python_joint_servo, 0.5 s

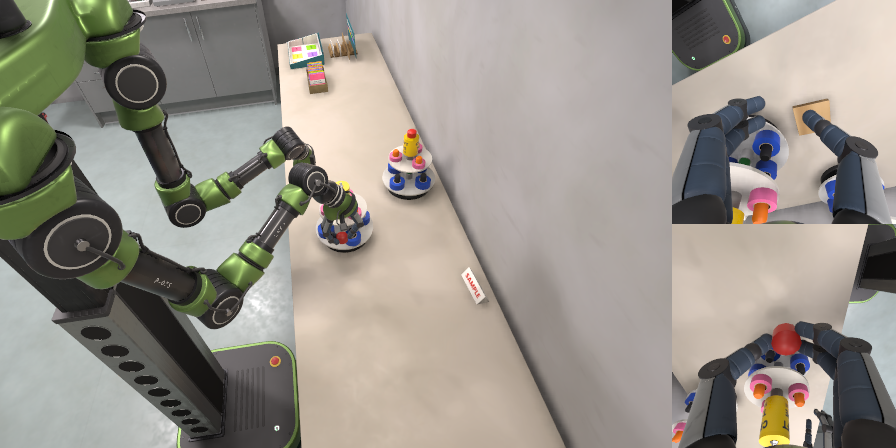R joints -42 14 101 -24 -83 -145, 489 91 205, 0 0 -100, -100 -7 0, 23, tips 0 -20 144, 12 20 146, -12 21 146. L joints 24 -9 116 -25 -74 -142, 405 411 131, 0 0 -100, 47 88 0, 41, tips 0 30 146, 12 -29 147, -12 -28 146. Torso joints 780. Base. Camera 438 -641 1044, 3 68 -73, 99 -13 -7
right.servo_j([-0.739, 0.250, 1.758, -0.417, -1.442, -2.538])
right.gripper.move(0.023)
right.move_thumb(0.000, -0.020, 0.144)
right.move_index(0.012, 0.020, 0.146)
right.move_middle(-0.012, 0.021, 0.146)
left.servo_j([0.412, -0.161, 2.016, -0.428, -1.295, -2.478])
left.gripper.move(0.041)
left.move_thumb(0.000, 0.030, 0.146)
left.move_index(0.012, -0.029, 0.147)
left.move_middle(-0.012, -0.028, 0.146)
torso.move(0.780)
base.move(0.000, 0.000, 0.000)

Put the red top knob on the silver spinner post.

right.servo_j([-0.862, 0.487, 1.568, -0.297, -1.418, -2.717])
right.gripper.move(0.008)
right.move_thumb(0.000, -0.011, 0.142)
right.move_index(0.012, 0.013, 0.143)
right.move_middle(-0.012, 0.013, 0.144)
left.move_thumb(0.000, 0.029, 0.145)
